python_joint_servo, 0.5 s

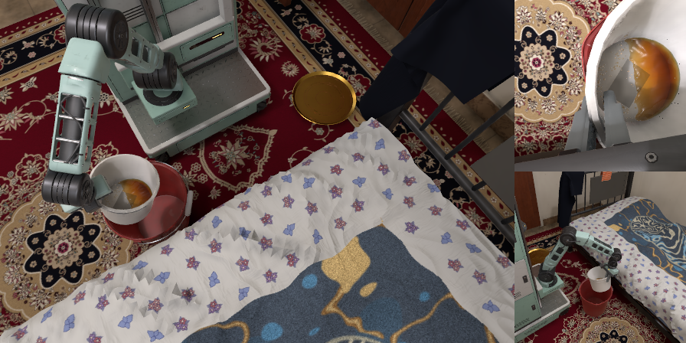R joints 34 22 -8 95 -9 75 -38, 537 -445 463, -28 -3 -96, 1 100 -3, 10. Torso joints 28. Camera 1024 -233 1364, -33 21 -92, 53 85 0
arm.servo_j([0.590, 0.376, -0.143, 1.659, -0.158, 1.305, -0.661])
arm.gripper.move(0.010)
torso.move(0.028)

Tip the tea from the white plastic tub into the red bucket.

arm.servo_j([0.595, 0.378, -0.225, 1.610, -0.361, 1.159, -0.647])
arm.gripper.move(0.000)
